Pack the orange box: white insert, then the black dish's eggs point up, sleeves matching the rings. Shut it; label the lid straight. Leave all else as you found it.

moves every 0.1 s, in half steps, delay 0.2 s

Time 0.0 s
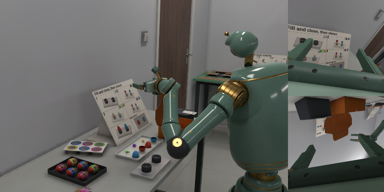C514 R622631721405507469531511406110e716642681 L503583644445508583582487556110e540627544

hold
R500498500
R496496503499500502500
R489492504499500506500
R483486507498500508500e489506514
R475482510497498510500e487508523 L501498498
R469476514496498513500e480510528
R463470517494498517500e475512532
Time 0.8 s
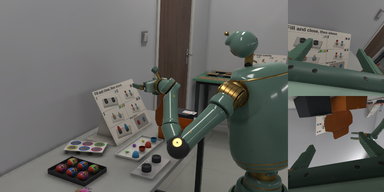C514 R619629723405503469531512406110e714643685 L503583644445508583582487556110e540626544

R457464519493498519500e470512539
R454460522493500519500e464512542
R447454526492500521500e459510547
R444448528489498522500e454506553
R439440530487498523500e449504560
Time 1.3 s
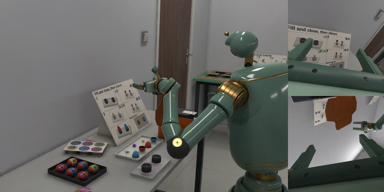C514 R607620728406485468531511406110e705646696 L503583644445508583582487556110e540626544

R435430533482498523500e446498561
R435418537475498524500e443494563
R437404538464498525500e443488561
R441400538454496522500e446484556
R444402542447494518500e446480552
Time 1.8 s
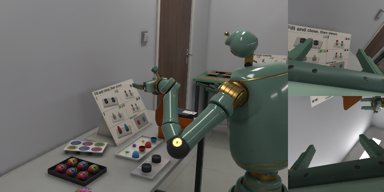C514 R590601738413460470532502405110e690645714 L503583644445508583582487556110e540627544

R447412545440492513500e449478546
R443422548437488507500e450474547
R437436547434486499500e450468547
R429450545433486492500e453462546
R424464541435486484500e456456545
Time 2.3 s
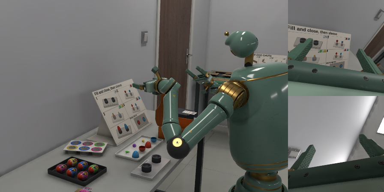C514 R573578750421439491542458419110e676638728 L503583644445508583582487556110e540626544

R420482537435484477500e458450544
R419498529436484471500
R420514523436486462500
R427528513439488457500e470438539
R437540505441488451500e473436533
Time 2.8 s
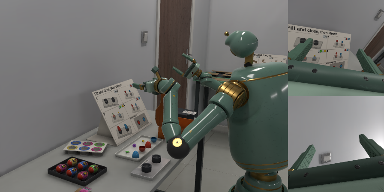C514 R552573760411456512538414465110e665624740 L503583644445508583582487556110e540626544

R450552498446488447500e480432532
R466556492449490444500e485428531
R484560488452494443500e490428526
R503560484456496441500e496426522
R521558484459496442500e498428519
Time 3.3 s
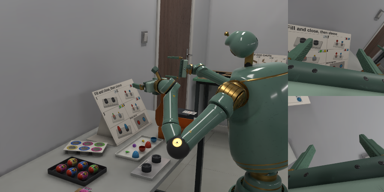C514 R538585761401507514496402518110e659606748 L503583644445508583582487556110e540626544

R537552483462498441500e502432514
R549546482466500441500e501432512
R559542484471500441500e498432508
R562542492476500439500e489434504
R562538506486502438500e480434499
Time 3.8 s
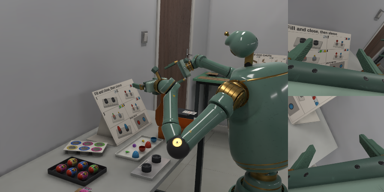C514 R547600756419559501449430550110e660588752 L503583644445508583582487556110e540626544

R560530518497504438500e476434495
R561516530504506442500e473434491
R564502538507506448500e474436490
R565488540509506453500e477438487
R564476542511508459500e480442486
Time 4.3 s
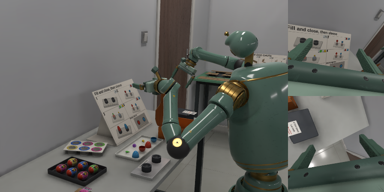C514 R564607760461592497424470558110e654571751 L503583644445508583582487556110e540627544

R562466541511508463500e487446485
R559462538511508468500e486454487
R554458535510508471500e490456484 Le501498498
R550458531510508476500e494460484
R543462525510508480500e495468487
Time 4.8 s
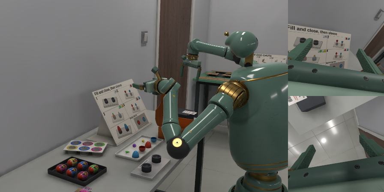C514 R581599771495600506422492562110e652557747 L503583644445508583582487556110e540626544

R534466521507506486500e497470488
R528472516505504489500e498476490
R522478511504504491500e499486493
R514486507
hold
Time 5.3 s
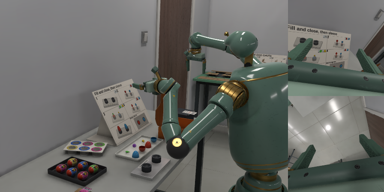C514 R591590777510599512425499566110e652550744 L503583644445508583582487556110e540626544

R502498501
hold
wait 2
B501505504
B502513509
B504521515
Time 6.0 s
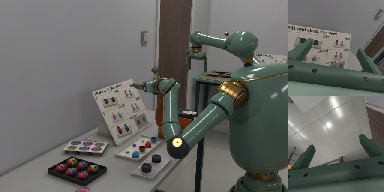C514 R592589778511599512425500566110e651550743 L503583644445508583582487556110e540626543

B505529521
R499498497501500498500 B506536527
B507543532
R499496497 B508550536
B509557541
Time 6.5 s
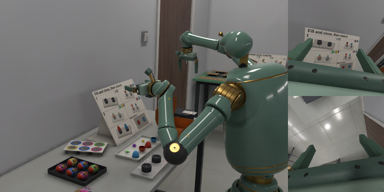C514 R568589762511599513420500560110e626550730 L490583621439508579577487562110e534626521

B509561545
B509564547
B510568549
B510570550
B510569551
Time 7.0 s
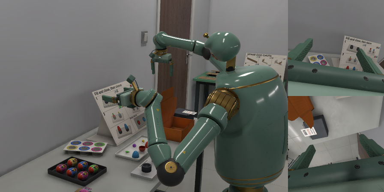C514 R522589722508599515412500547110e583550699 L468583571427508567566487574110e527626476

B510570551
B509567548
L504498502 B509565547
B509561545
B509556541
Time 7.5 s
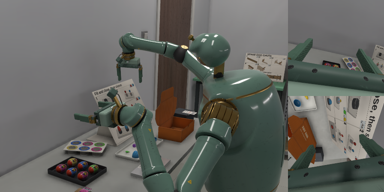C514 R478589666506598517404501529110e543550656 L453583507415508552551487585110e529626427

B508550536
B507544532
B506537527
B505530522
B504523517
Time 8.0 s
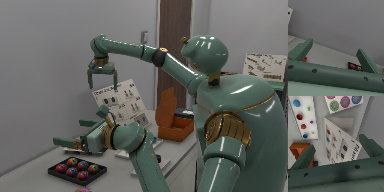C514 R452589620503598517401501515110e519550622 L450584459409508540539486591110e536626393

B502514510
hold
hold
hold
hold
